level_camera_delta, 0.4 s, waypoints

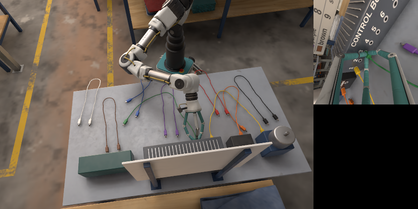R 143 978 337, 10 59 -80, -7 80 59, 7, tips 0 -2 196, 10 9 199, -11 9 198. Base. Camera 1039, -5 87 49, 100 6 0

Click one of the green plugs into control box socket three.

R500500504499501500493t500501500i490497497m510497497 B500500500
